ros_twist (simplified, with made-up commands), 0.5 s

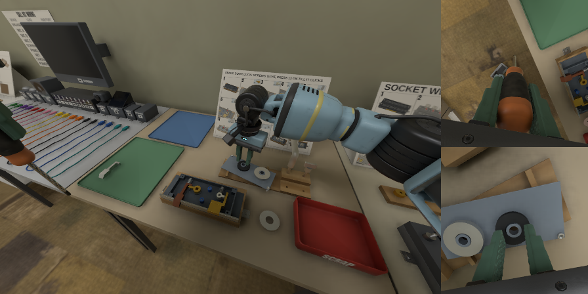R 579 -104 57, 0 1 -100, 57 82 0, 24. L 405 299 304, 1 0 -100, 50 -86 1, 29. Base. Camera 223 -5 422, 76 -4 -65, -5 -100 0

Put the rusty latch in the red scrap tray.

right_twist: {linear: {x: -0.078, y: 0.145, z: 0.070}, angular: {x: -0.01, y: 0.00, z: 0.19}}
right_gripper: {position: 0.024}
left_twist: {linear: {x: 0.000, y: 0.000, z: 0.000}, angular: {x: 0.00, y: 0.00, z: 0.00}}
left_gripper: {position: 0.000}
cmd_vel: {linear: {x: 0.000, y: 0.000}, angular: {z: 0.000}}
